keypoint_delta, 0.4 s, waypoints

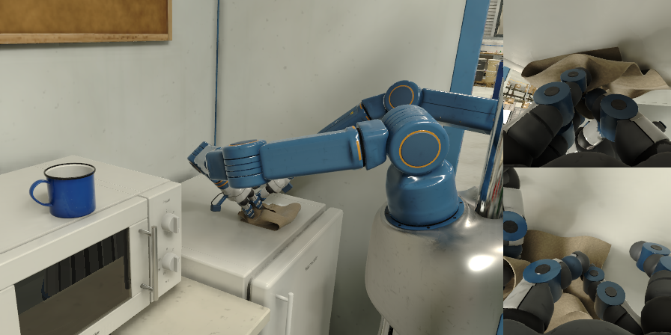R 46 521 1335, -69 71 13, 13 -6 99, 14, tips 0 -9 114, 15 52 118, -16 3 117. L 25 528 1248, 63 74 23, -53 20 82, 0, tips 0 4 116, 19 -5 118, -17 -9 120. Camera 1426, 1 31 95, 100 -5 0

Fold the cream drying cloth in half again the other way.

R507494511497496488501501500t500485502i500481501m501513501 L500500500t500484488i496512493m502515491
